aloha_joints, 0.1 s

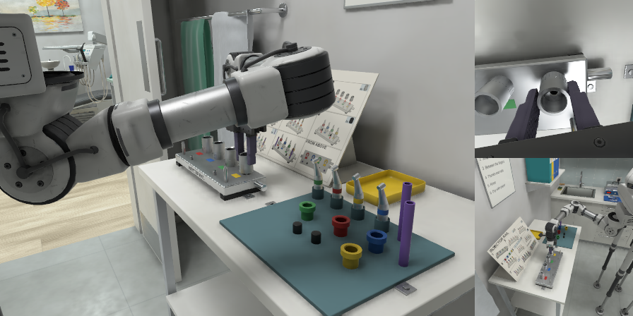R joints 34 102 -89 104 -78 88 71, 707 157 70, 0 0 -100, -2 -100 0, 34. Torso joints 610. Base. Camera 155 -544 370, 57 76 -32, 79 -61 -5
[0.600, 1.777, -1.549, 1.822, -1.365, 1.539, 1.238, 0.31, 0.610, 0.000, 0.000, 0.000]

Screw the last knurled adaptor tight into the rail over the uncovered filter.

[0.601, 1.814, -1.578, 1.822, -1.336, 1.502, 1.719, 0.22, 0.610, 0.000, 0.000, 0.000]
